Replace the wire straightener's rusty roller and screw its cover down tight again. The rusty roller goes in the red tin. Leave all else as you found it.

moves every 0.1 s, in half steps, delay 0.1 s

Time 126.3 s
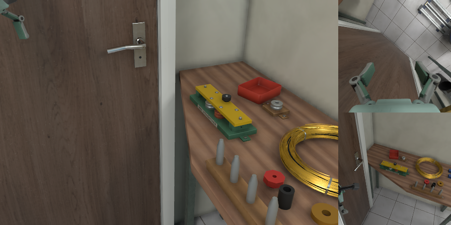C530 R404569442519598506455514412096e386524418

hold
R506502496506516501500
R517506493516540504500
R531512487528572507500
R543516481537596512500
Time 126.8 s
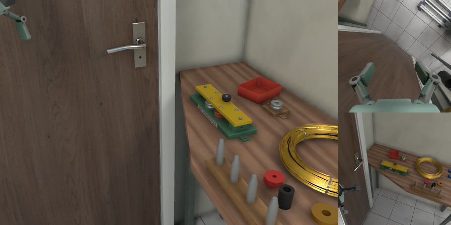C530 R405569442519598507448516416096e387524417

R548518480543612517500
R549518478545620521500
R552518477546622524500
R552518477546622528500
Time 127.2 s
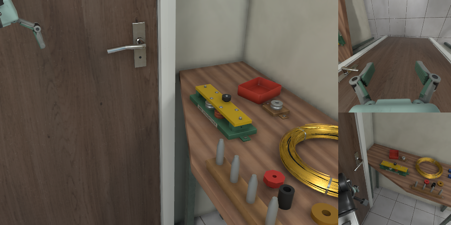C530 R412572439519597518410524463096e393528408

R552520477546620532500
R552520477546618537500
R551520479546616541500
R552518477547616544500
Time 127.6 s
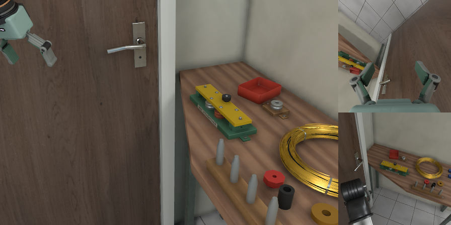C530 R422575435519593532409504541096e401532398

R551518479547614549500
R552518477545614552500
R550518476545610557500
R550520476546610559500
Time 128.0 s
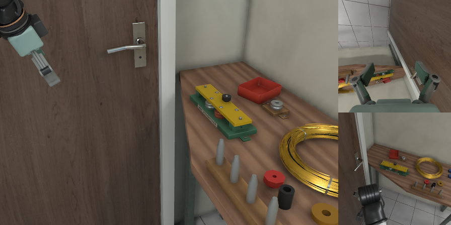C530 R429578432518589542448472581096e408538388

R550518476545606561500
R552518477545606566500
R552518477545602570500
R552518477545600575500
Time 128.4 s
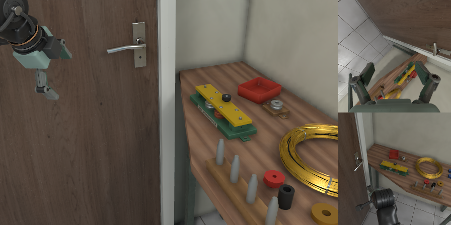C530 R438581427518582555523442578096e415544378

R552518477546598577500
R552518477545596579500
R552518477543594583500
R550518476544590585500
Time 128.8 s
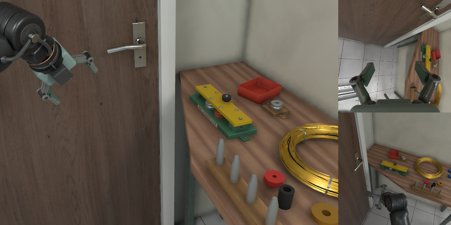C530 R447584424518574565580451534096e422551369

R547518479542580582500
R541516481537568573500
R530510486525548553500
R517504493514528530500
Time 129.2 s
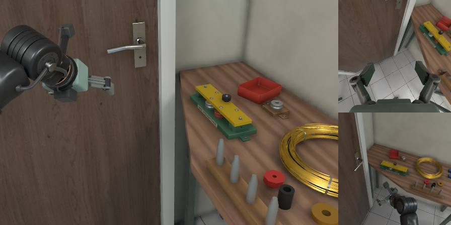C530 R454587421517567573598486490096e429558361

hold
hold
hold
R500500500500500500500
B503500500
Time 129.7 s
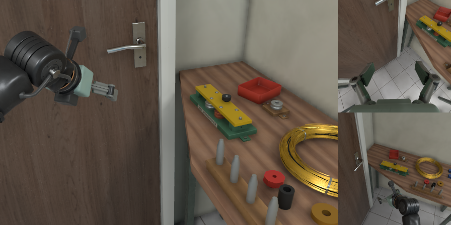C530 R456587420518564575597500477096e431559359

B511500500
B522500500
B534500500
B544500500
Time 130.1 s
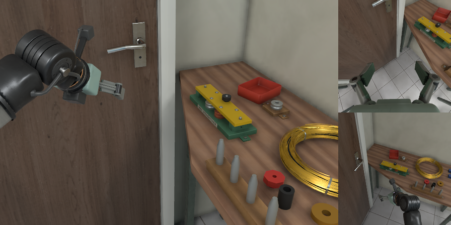C530 R461587422518564575597500477096e435559361

B553500500
B560500500
B565499499
B568499499
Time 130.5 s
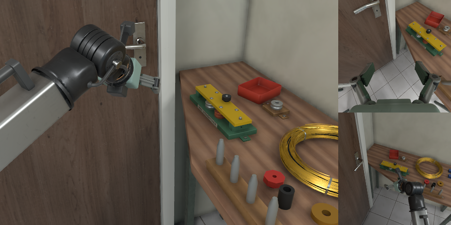C530 R482587430518564575597500477096e454559368

B569500500
B569500500
B567500500
B563500499
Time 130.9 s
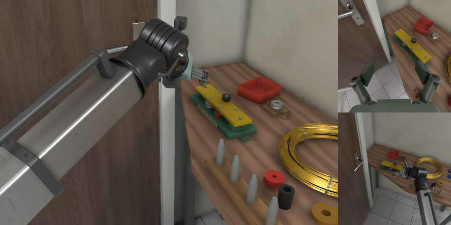C530 R510587440518564575597500477096e481559378

B556500500
B548500500
B539500500
B529500500
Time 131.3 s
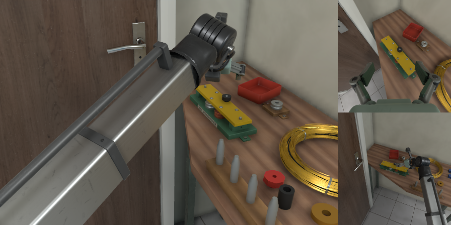C530 R531587448518564575597500477096e504559387

B518500500
hold
hold
hold
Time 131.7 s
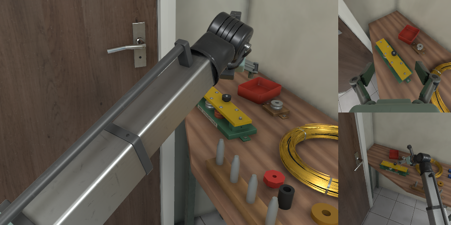C530 R537587450517564575597500477096e512559390

hold
hold
R499502502497500501494
R502508510489502504500
R504514522476502508484
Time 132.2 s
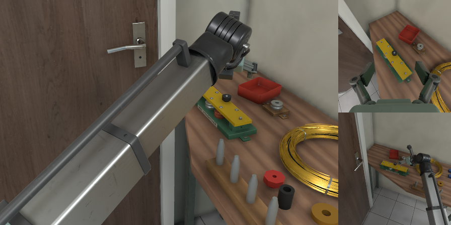C530 R536587450518564574597500477096e511559390

R507524535462504512500
R511530544453506517491
R511534548446506518500
R510534550444508518491
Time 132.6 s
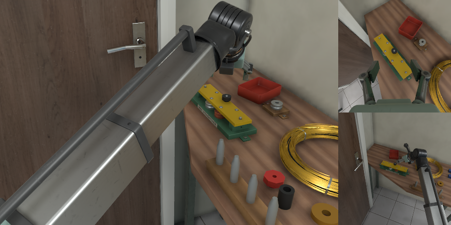C530 R538591454515577562597501475071e514555401

R510532550444508518500
R508532551444508517490
R510532550443508516500
R510532547444508514495
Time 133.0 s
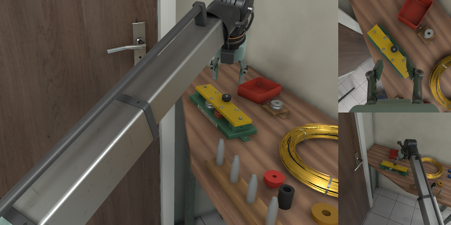C530 R539596463508593535595503470052e521551424

R510528543449508512500
R507522535459506510500
R504514522474504507500
hold
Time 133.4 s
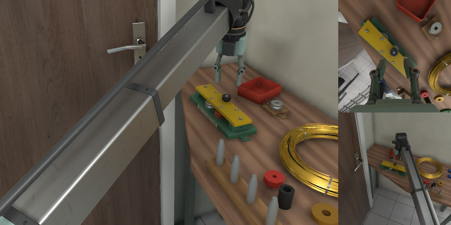C530 R541601470502600506594501466047e527552447

hold
hold
hold
R501516503
R502532505
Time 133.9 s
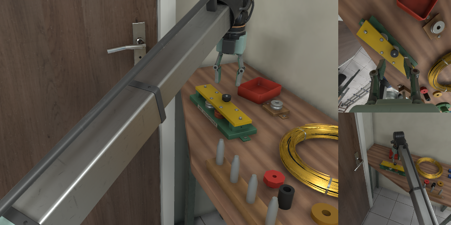C530 R541602471500600500594500465047e528552451

R501552507
R502562505
R501560503
R501550503
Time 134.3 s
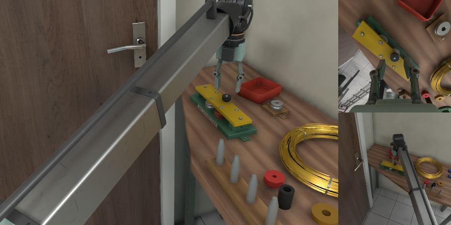C530 R541609472500600500594500465047e528558452

R502534501
R500520500
R500508500
hold
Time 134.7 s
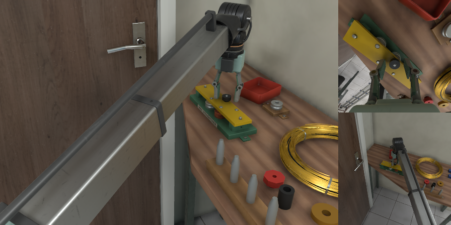C530 R541615473500600500594500465047e528564452

R500500500500500500460
R500500500500500500460
R500500500500500500460
R500500500500500500465
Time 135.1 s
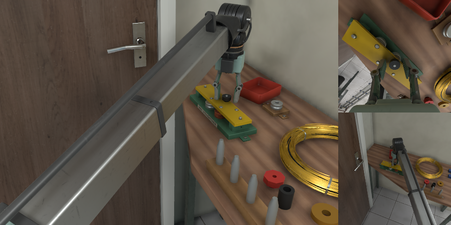C530 R541616473500600500594500465035e528565452

hold
hold
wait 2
R500500500500454500500
R500500500500408500500
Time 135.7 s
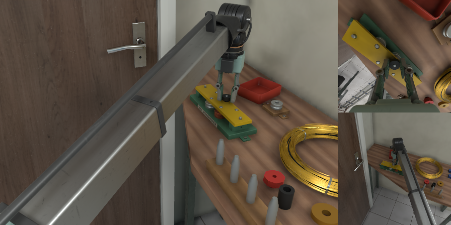C530 R541616473500600500594500465026e528565452

R500500500500368500500
R500500500500356500500
R500500500500352500500
R500500500500352500500
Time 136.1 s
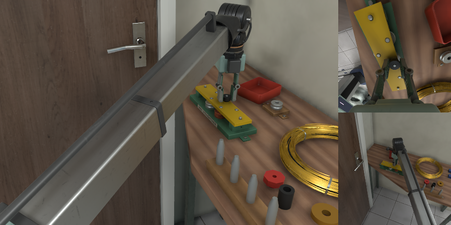C530 R541616473500600500599500513026e528565452

R500500500500352500500
R500500500500352500500
R500500500500352500500
R502500501500350500500
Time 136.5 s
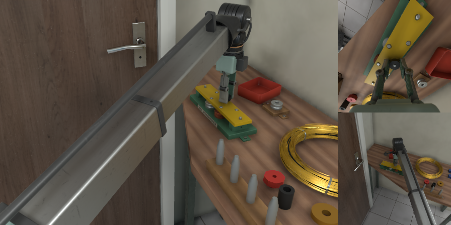C530 R541616472500600500548500588026e528565452

R502500501500350500500
R502500501500350500500
R502500501500352500500
R502500501500352500500
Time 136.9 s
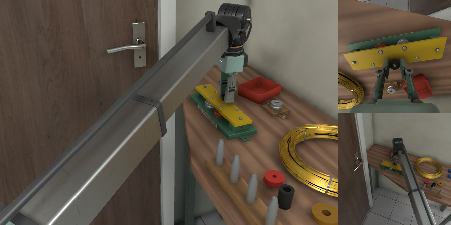C530 R541616472500600500467500594026e528565452

R502500501500352500500
R502500501500352500500
R502500501500352500500
R501500503500352500500
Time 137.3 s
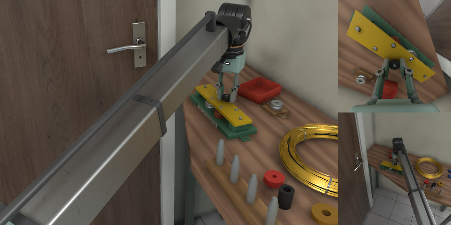C530 R541616472500600500408500539026e528565452

R501500503500350500500
R501500503500350500500
R499500502502350501500
R500500500502352501500
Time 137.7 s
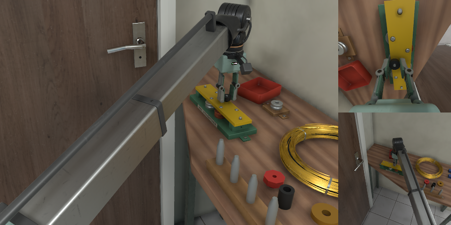C530 R541616472500600500406500467026e528564452

R500500500502352501500
R500500500500352500500
R499500502500350500500
R499500502500350500500
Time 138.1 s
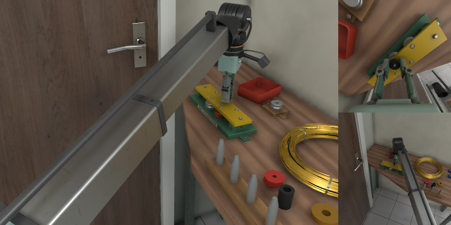C530 R541615472500600500471500404026e528564452

R500500500500350500500
R500500500500360500500
R500500500500398500500
hold
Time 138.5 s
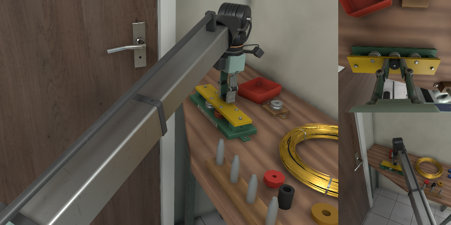C530 R541615472500600500543500410026e528564452

R500500500500478500500
hold
hold
hold
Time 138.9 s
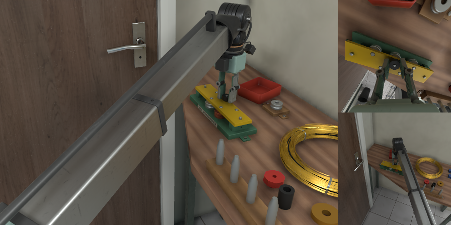C530 R541615472500600500571500429026e528564452

R500500500500500500513
hold
hold
hold
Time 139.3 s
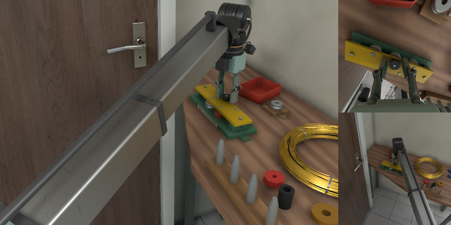C530 R541616473500600500571500430037e528564452

R500500500500526500500
R500500500500570500500
R500500500500610500500
R500500500500634500500
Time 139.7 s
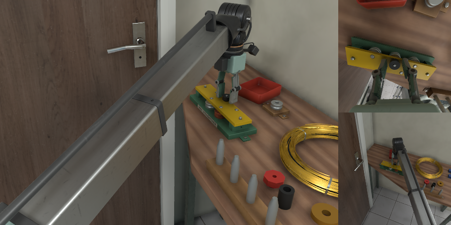C530 R541615472500600500562500421039e528564452

R500500500500642500500
R500500500500646500500
R500500500500646500500
R500500500500646500500
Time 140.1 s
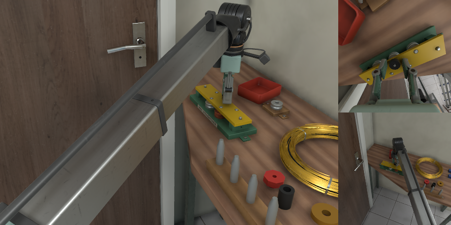C530 R541615472500600500479500402039e528564452

R500500500500646500500
R500500500500648500500
R500500500500648500500
R500500500500648500500
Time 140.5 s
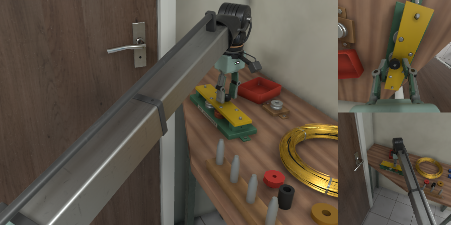C530 R541615472500600500414500449039e528564452

R500500500500646500500
R500500500500646500500
R500500500500646500500
R500500500500646500500
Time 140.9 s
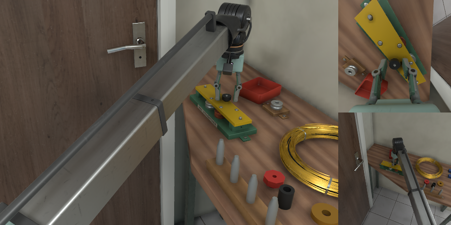C530 R541615472500600500402500519039e528564452

R500500500500646500500
R500500500500646500500
R500500500500646500500
R500500500500648500500
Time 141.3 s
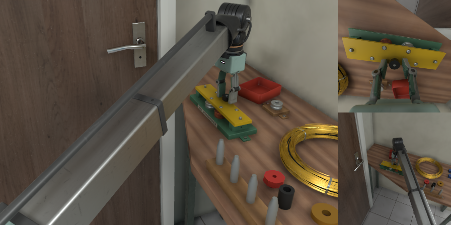C530 R541615472500600500456500590039e528564452

R500500500500648500500
R500500500500646500500
R500500500500646500500
R500500500500646500500
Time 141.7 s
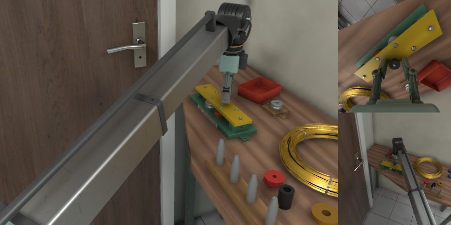C530 R541615472500600500536500593039e528564452

R500500500500646500500
R500500500500646500500
R500500500500646500500
R500500500500648500500
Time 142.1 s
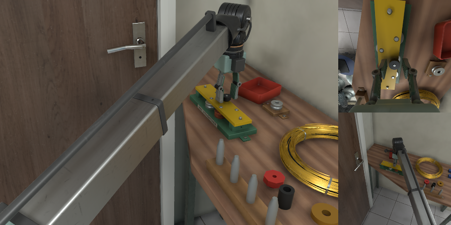C530 R541615473500600500589500546039e528564452

R500500500500628500500
R500500500500592500500
R500500500500552500500
R500500500500524500500
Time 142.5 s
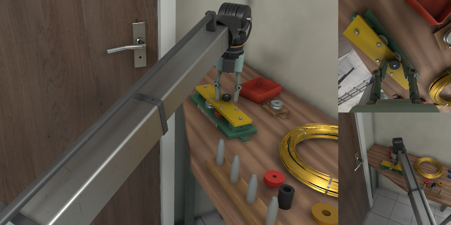C530 R541615473500600500596500471039e528564452

hold
hold
R500500500501500498461
hold
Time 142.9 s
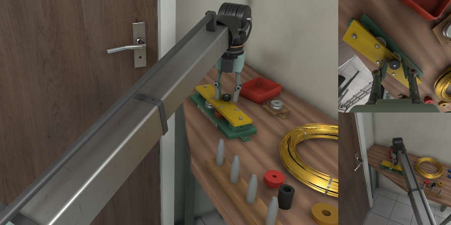C530 R541615473500600500593500464039e528564452

hold
hold
hold
hold
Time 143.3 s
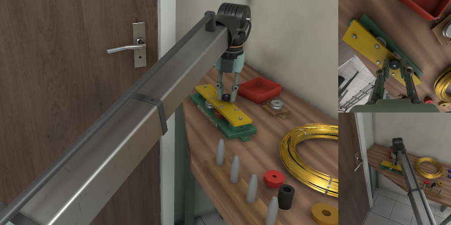C530 R541616472500600500594500465025e528564452

R500500500500474500500
R500500500500430500500
R500500500500388500500
R500498500500364500500
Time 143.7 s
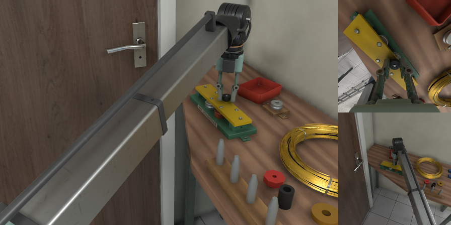C530 R541615473500600500599500484024e528564452

R500498500500356500500
R500498500500352500500
R500498500500352500500
R500498500500350500500
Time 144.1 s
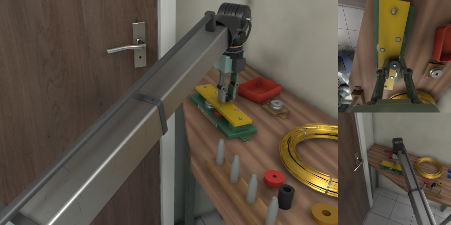C530 R541615472500600500580500560024e528564452

R500498500500352500500
R502498501500352500500
R502498501500352500500
R502498501500350500500
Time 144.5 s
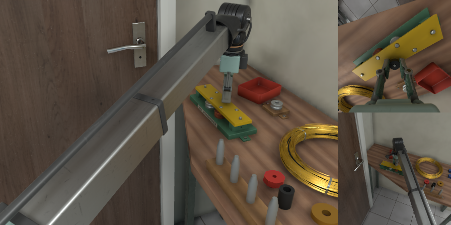C530 R541615472500600500509500600024e528564452

R502498501500350500500
R502498501500350500500
R502498501500352500500
R502498501501352498500
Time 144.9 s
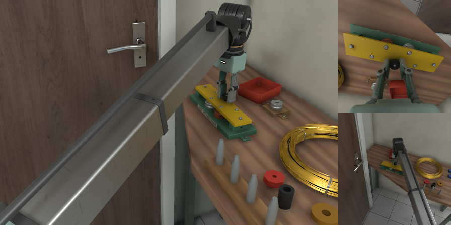C530 R541615472500600500431500573024e528564452

R502498501501352498500
R501498503501352498500
R501498503500352500500
R501498503500350500500
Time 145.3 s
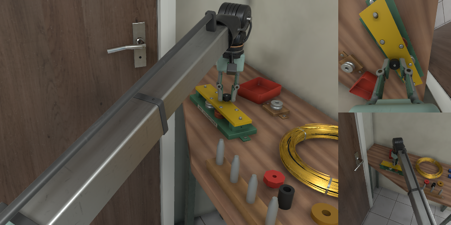C530 R541615472500600500400500498024e528564452

R499498502500350500500
R500498500500350500500
R500498500500352500500
R500498500500352500500
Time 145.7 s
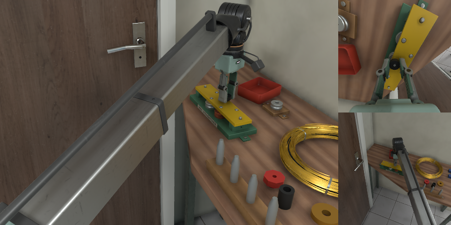C530 R541615472500600500435500424024e528564452

R500498500500352500500
R500498500500352500500
R500498500500350500500
R500498500500350500500
